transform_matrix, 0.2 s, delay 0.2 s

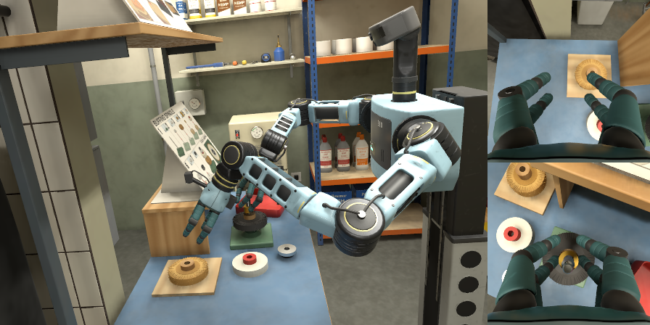R 532 -45 132, 50 21 -84, 39 -92 0, 21, tips 19 -19 131, 19 19 131, -19 21 132, -19 -22 132. L 631 237 194, 57 0 -82, 0 -100 0, 51, tips 19 34 131, 19 -34 131, -19 -34 131, -19 34 131. Base. Camera 426 1066 611, 8 -95 -29, -99 -6 -9
right matrix: 0.778 0.387 0.496 0.532 0.327 -0.922 0.206 -0.045 0.537 0.002 -0.844 0.132; gripper: 0.021; thumb: 0.019 -0.019 0.131; index: 0.019 0.019 0.131; middle: -0.019 0.021 0.132; ring: -0.019 -0.022 0.132
left matrix: 0.819 0.003 0.573 0.631 0.003 -1.000 0.002 0.237 0.573 0.000 -0.819 0.194; gripper: 0.051; thumb: 0.019 0.034 0.131; index: 0.019 -0.034 0.131; middle: -0.019 -0.034 0.131; ring: -0.019 0.034 0.131
base: 0.000 0.000 0.000

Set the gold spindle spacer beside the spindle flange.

right matrix: 0.777 0.387 0.496 0.529 0.327 -0.922 0.207 -0.045 0.538 0.002 -0.843 0.209; gripper: 0.022; thumb: 0.019 -0.019 0.130; middle: -0.019 0.014 0.129; ring: -0.019 -0.013 0.129
left matrix: 0.819 0.003 0.574 0.631 0.002 -1.000 0.002 0.237 0.574 0.000 -0.819 0.194
